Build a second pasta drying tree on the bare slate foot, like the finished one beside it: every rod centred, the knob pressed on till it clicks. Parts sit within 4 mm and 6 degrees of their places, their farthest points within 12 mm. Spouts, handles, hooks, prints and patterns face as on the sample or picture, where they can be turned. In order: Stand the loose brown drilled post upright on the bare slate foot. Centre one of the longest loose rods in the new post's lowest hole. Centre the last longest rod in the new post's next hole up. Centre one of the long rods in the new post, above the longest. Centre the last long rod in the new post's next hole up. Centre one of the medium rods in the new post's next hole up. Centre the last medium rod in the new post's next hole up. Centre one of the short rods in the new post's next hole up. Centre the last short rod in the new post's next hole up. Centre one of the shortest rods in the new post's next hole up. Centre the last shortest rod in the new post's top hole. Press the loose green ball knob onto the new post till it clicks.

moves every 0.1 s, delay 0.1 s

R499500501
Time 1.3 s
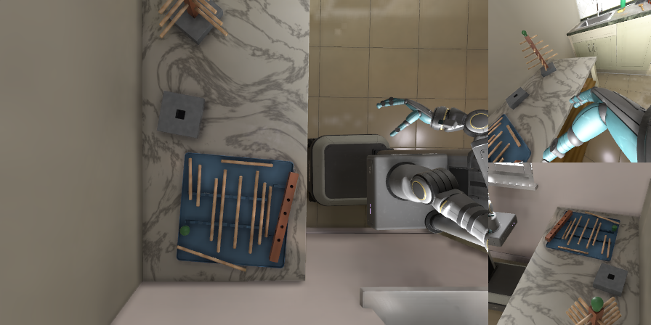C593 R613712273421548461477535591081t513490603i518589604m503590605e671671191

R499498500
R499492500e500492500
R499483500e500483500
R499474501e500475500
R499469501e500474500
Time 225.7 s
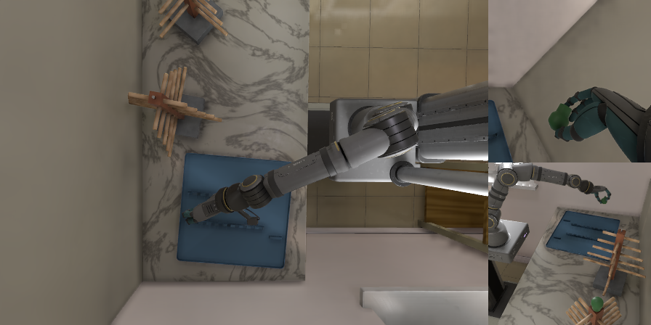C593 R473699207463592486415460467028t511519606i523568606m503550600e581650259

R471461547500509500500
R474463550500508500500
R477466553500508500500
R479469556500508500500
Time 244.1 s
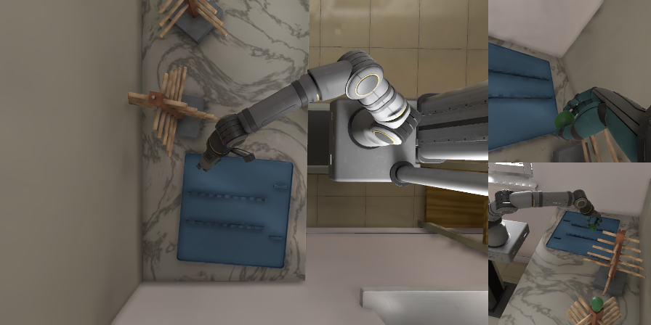C593 R483717243511599499420508441027t511520606i520559605m503560604e569663293

R490477517491520493500
R490477517490520494500
R490477517490520494500
R490477517489520495500
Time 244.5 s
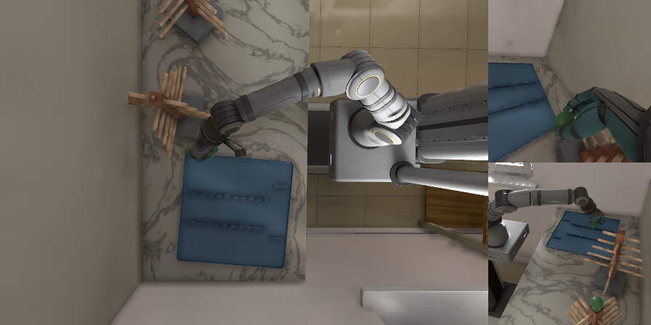C593 R480709248517597484409510461027t511520606i520559605m503560604e570662292

R490477517489520496500e502500504
R490477517488520496500
R490478518488520497500
R490479518488520497500
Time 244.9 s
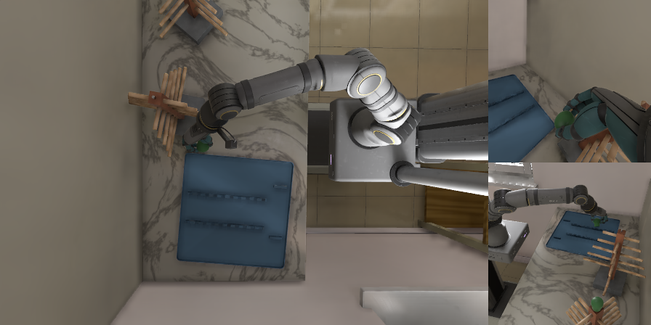C593 R477700253516593466402511482027t511520606i520559605m503560604e570662293

R491478518488520498500
R491478518488520499500
R490478518488520500500
R490479517488520501500
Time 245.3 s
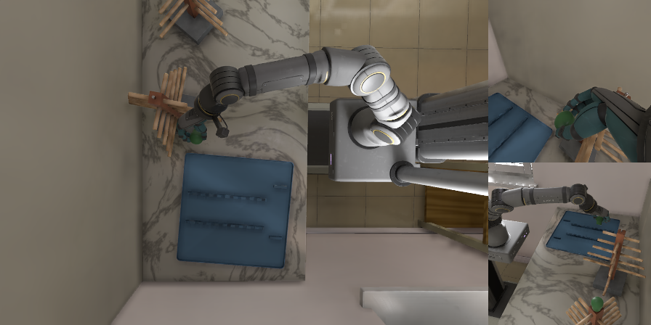C593 R473693259508586450401512505027t511520606i520559605m503560604e572661294

R490479517488520501500
R491479517488520502500
R490479517489520503500
R490480518489520504500
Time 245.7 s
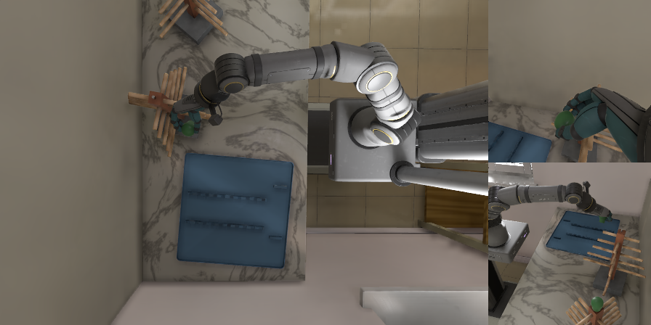C593 R469685264493578438404513527027t511520606i520559605m503560604e575659295

R490480518489520504500
R490481517489520505500
R489481518489520505500
R489482517489520506500
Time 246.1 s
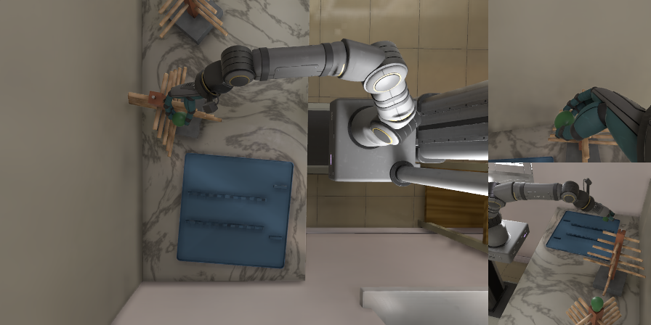C593 R465678270474569432413513547027t511520606i520559605m503560604e579655294

R488482517490520507500
R488483517490520508500
R487484517491520508500
R485487518491521508500
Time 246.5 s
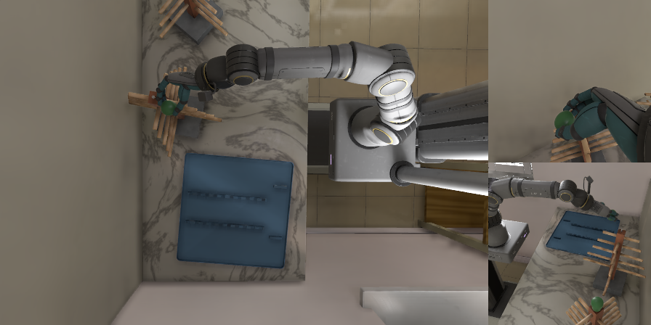C593 R460672276452557433425513565027t510520606i520559605m503560604e581653292

R483492517492521509500
R482497515493520509500
R484504511494518509500
R486509507495515508500
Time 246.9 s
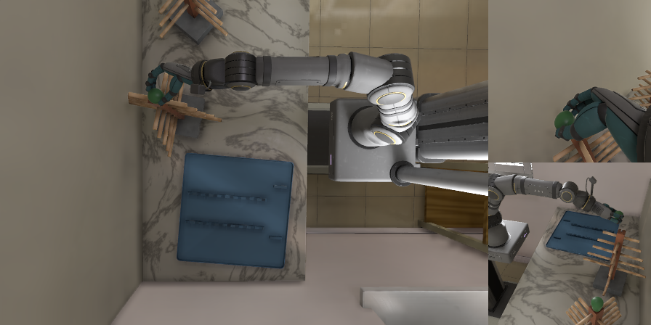C593 R454669283432545443442514580027t510520606i520559605m503560604e581651287

R489513504497511506500
R491515502498508504500
R493513501
R495510500
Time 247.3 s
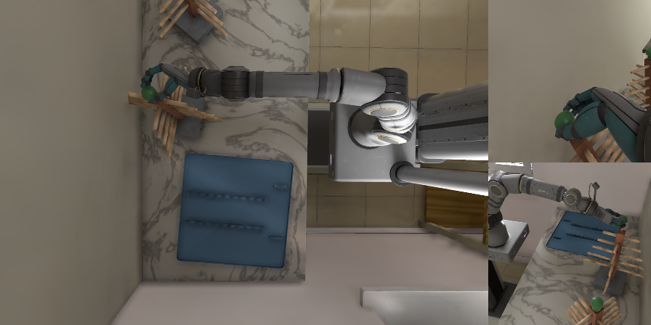C593 R450673284422538451452513587027t510520606i520559605m503560604e578651280

R498506501
R499503501
hold
hold
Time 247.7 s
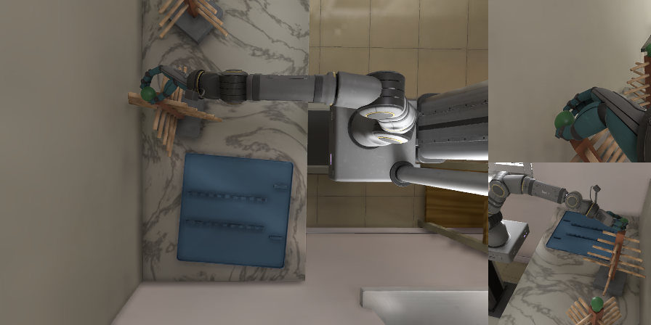C593 R449676284421538452453513587027t510520606i520559605m503560604e577652279

hold
R500502501
R500505502499500501500
R500507502
R500506501
R500505501
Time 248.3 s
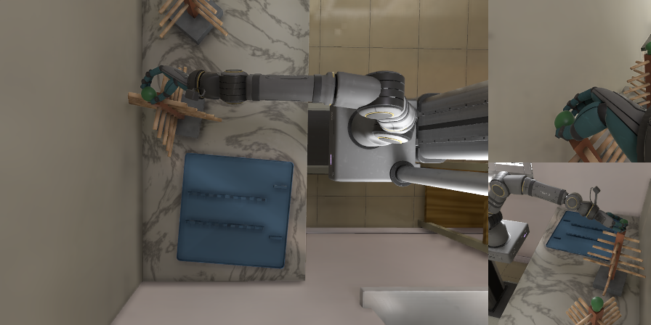C593 R449677284421537451453513587027t510520606i520559605m503560604e577652279

R500505500
R500505500
R500505500
hold
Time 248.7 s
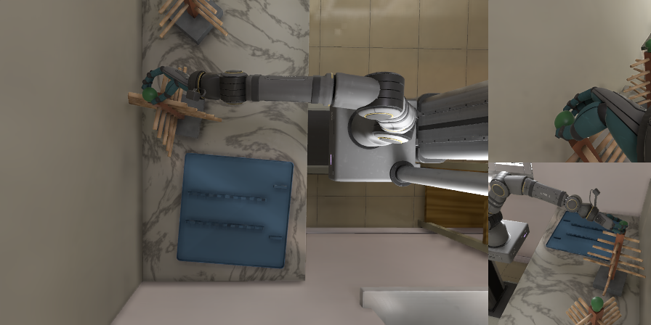C593 R449679284421537451453513587027t510520606i520559605m503560604e577652278

hold
hold
R502503500501500501500
R505506499502500503500
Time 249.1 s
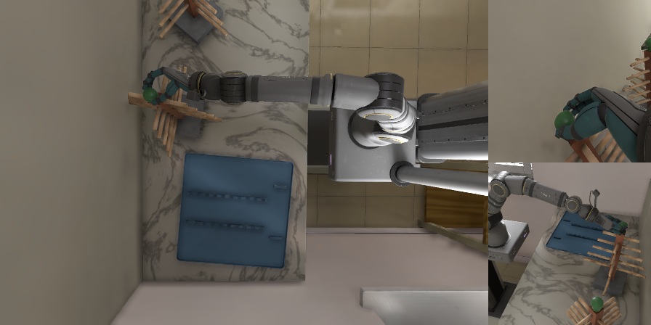C593 R449680284421537451453513587027t510520606i520559605m503560604e577652278

R505507499
R503506500
R501505501
R500505501
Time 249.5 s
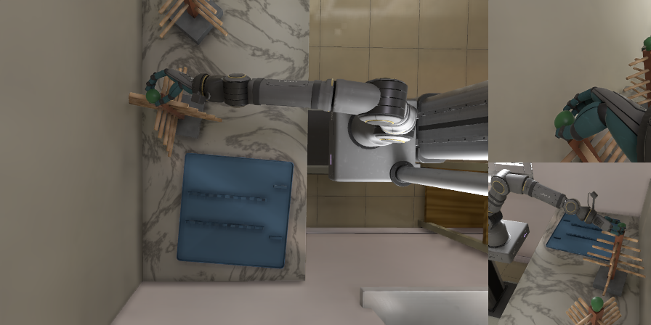C593 R450682284420535452452510587027t511520606i520559605m503560604e578651275

R500506501
R500506500
R499506501
hold
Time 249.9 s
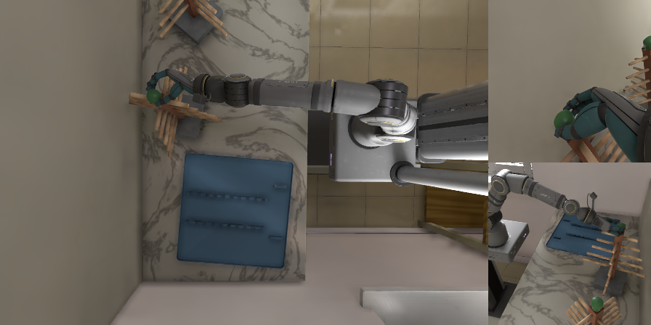C593 R450682284420535452452510587027t512520606i520560605m504560604e577651275

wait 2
Rt499514497i499494499m500494498
Rt500505499i500498499m500498499
Rt500499500i500501500m500501500
Rt499499500i500501500
Rt498498500i500501500m500503500
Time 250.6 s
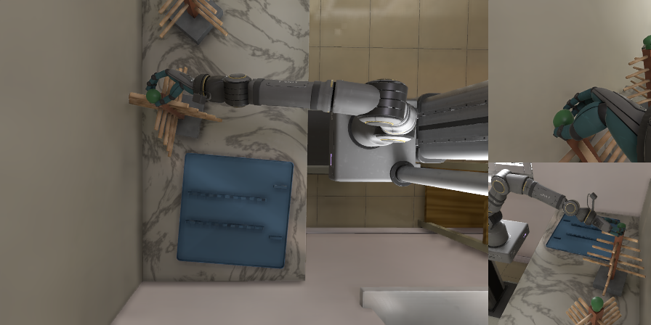C593 R450683284420535452452510587029t514519606i521561605m504559604e577651275

Rt499498499i500502500m500503500
Rt499495499i499505500m500506501
Rt500488498i498511500m500512501
Rt500491498i498509500
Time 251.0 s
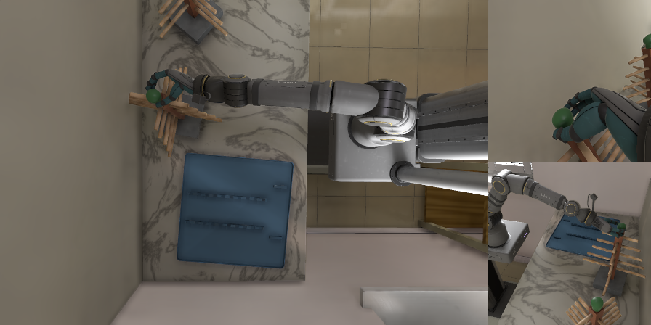C593 R450684284420536452452510587035t513515606i521564605m504563604e577651275

Rt500496499i498504500m500506501
R502498501t500501500i499499500m500500501
R513492507i499497500m500497500
R526485513500500501500
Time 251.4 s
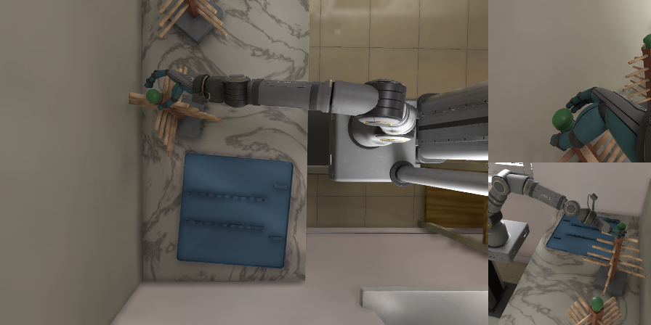C593 R450684284420536452452510587052t513508604i518571605m504573605e577651275

R539478510t500501500m500498500
R547476501
R549475489
R548476482
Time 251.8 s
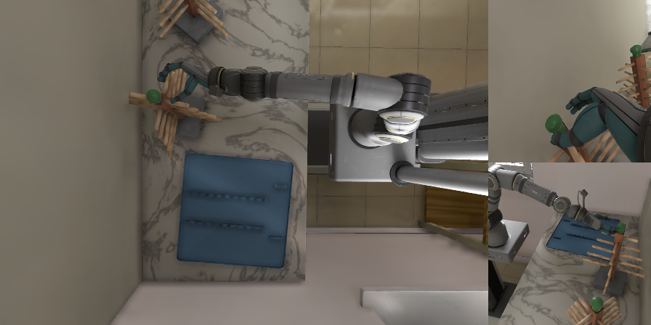C593 R461677287419535452452510587048t513509605i518569605m504570605e588645276

R543479480
R535484481
R522490487
hold
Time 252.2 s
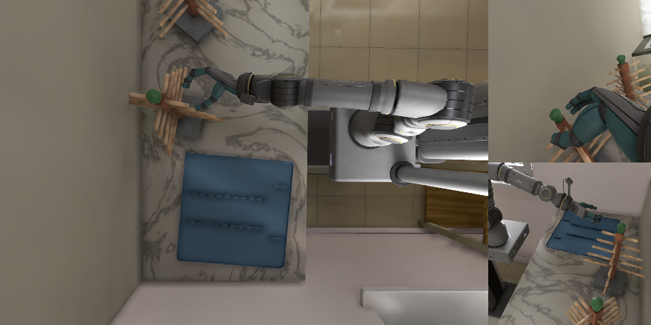C593 R475670282419535452452510587047t513509605i518569605m504570605e605640272

hold
hold
hold
hold
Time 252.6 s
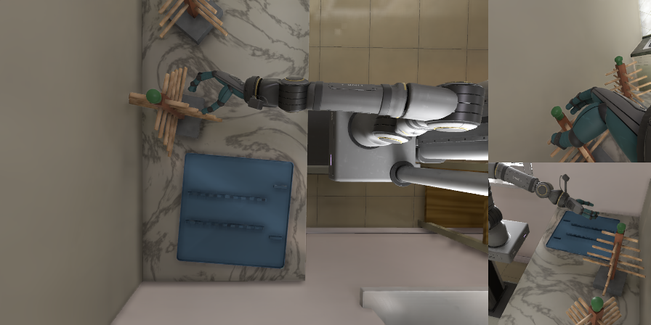C593 R479669279420535452452510587047t513509605i518569605m504570605e607639271

hold
R499500501
hold
hold
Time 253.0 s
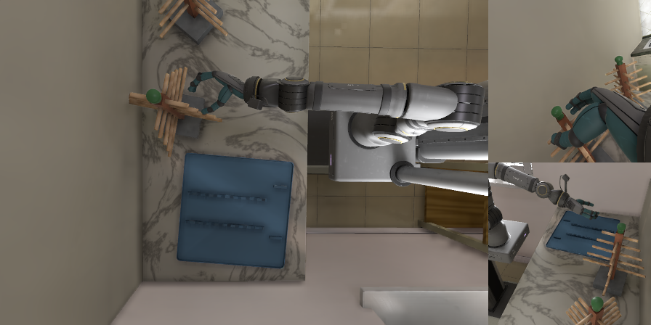C593 R479669279420535452452510587047t513509605i518569605m504570605e607639271

hold
hold
hold
hold
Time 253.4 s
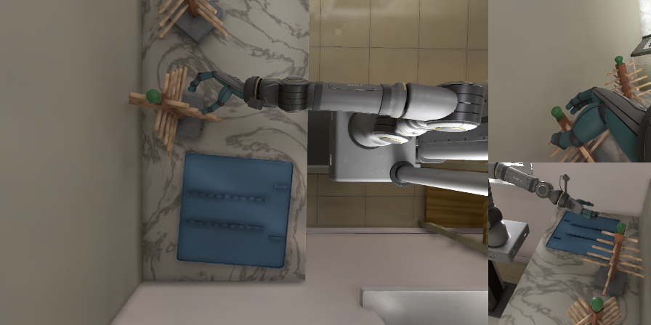C593 R479669279420535452452510587047t513509605i518569605m504570605e607639271

done
